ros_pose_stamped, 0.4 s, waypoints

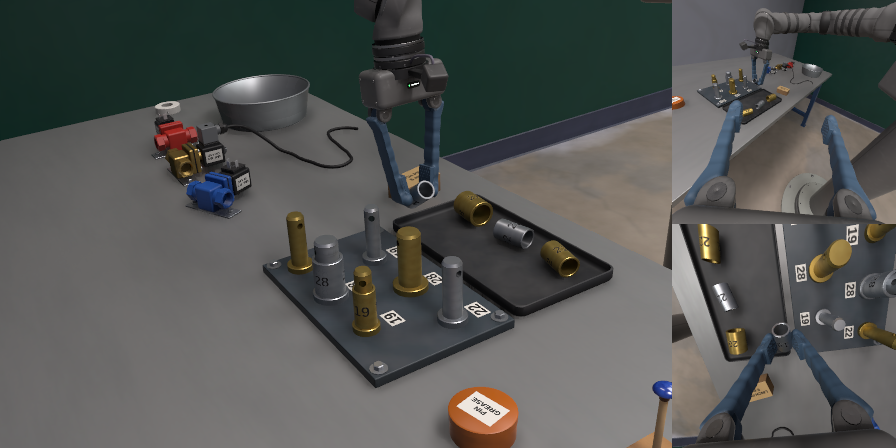R 558 -334 82, 6 11 -99, 87 -50 0, 24. L 412 108 243, 3 -97 -23, -100 -3 1, 124. Camera 1342 37 481, -75 -48 -45, -50 86 -8
right_pose: {position: {x: 0.5579, y: -0.3339, z: 0.0818}, orientation: {x: -0.864, y: -0.499, z: -0.056, w: 0.032}}
right_gripper: {position: 0.0236}
left_pose: {position: {x: 0.4122, y: 0.1078, z: 0.2429}, orientation: {x: 0.564, y: -0.547, z: 0.442, w: 0.433}}
left_gripper: {position: 0.1240}

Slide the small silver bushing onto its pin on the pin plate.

right_pose: {position: {x: 0.5904, y: -0.3459, z: 0.1063}, orientation: {x: -0.887, y: -0.364, z: -0.260, w: 0.110}}
right_gripper: {position: 0.0000}
left_pose: {position: {x: 0.4123, y: 0.1076, z: 0.2430}, orientation: {x: 0.564, y: -0.547, z: 0.442, w: 0.433}}
